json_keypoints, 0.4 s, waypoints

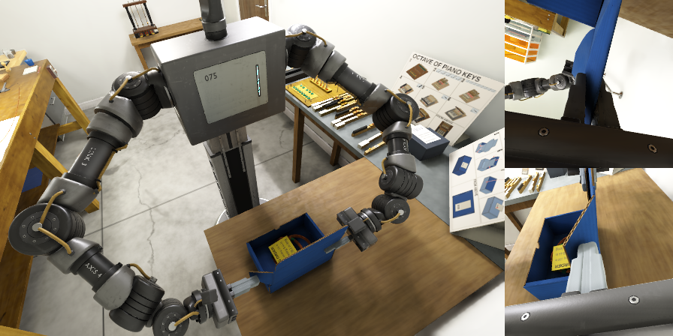R 546 -176 995, -2 95 -31, 100 2 0, 0. L 555 48 981, -5 -97 -25, 99 -3 -11, 9. Base. Camera 752 -210 1632, -64 24 -73, 44 89 -10
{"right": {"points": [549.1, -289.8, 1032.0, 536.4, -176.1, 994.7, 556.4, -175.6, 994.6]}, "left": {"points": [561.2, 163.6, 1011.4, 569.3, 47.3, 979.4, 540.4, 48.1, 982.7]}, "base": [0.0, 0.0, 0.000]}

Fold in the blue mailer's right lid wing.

{"right": {"points": [501.7, -253.9, 1036.3, 507.6, -139.7, 998.6, 527.4, -142.5, 998.6]}, "left": {"points": [560.8, 164.0, 1011.7, 565.6, 48.0, 979.8, 545.7, 48.3, 982.1]}}
